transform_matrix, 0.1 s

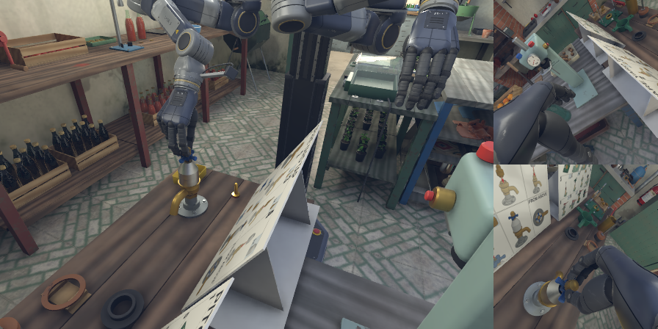R 541 -139 192, -1 0 -100, 99 12 -1, 13, tips 16 33 124, 24 60 125, 6 61 125, -10 42 56, -22 42 51. L 422 292 375, 0 0 -100, -100 0 0, 96, tips 15 12 123, 21 -106 124, 4 -106 125, -13 -107 122, -28 -104 102. Base. Camera 1022 224 546, -76 -32 -56, -41 91 4
right matrix: -0.116 0.993 -0.012 0.541 0.993 0.116 0.001 -0.139 0.002 -0.012 -1.000 0.192; gripper: 0.013; thumb: 0.016 0.033 0.124; index: 0.024 0.060 0.125; middle: 0.006 0.061 0.125; ring: -0.010 0.042 0.056; little: -0.022 0.042 0.051
left matrix: 0.000 -1.000 -0.003 0.422 -1.000 0.000 0.002 0.292 -0.002 0.003 -1.000 0.375; gripper: 0.096; thumb: 0.015 0.012 0.123; index: 0.021 -0.106 0.124; middle: 0.004 -0.106 0.125; ring: -0.013 -0.107 0.122; little: -0.028 -0.104 0.102
base: 0.000 0.000 0.000

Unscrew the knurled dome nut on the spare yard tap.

right matrix: -0.409 0.912 -0.009 0.542 0.912 0.409 0.006 -0.139 0.009 -0.005 -1.000 0.193; gripper: 0.000; thumb: 0.017 0.057 0.114; index: 0.022 0.047 0.121; middle: 0.006 0.050 0.120; ring: -0.011 0.043 0.055
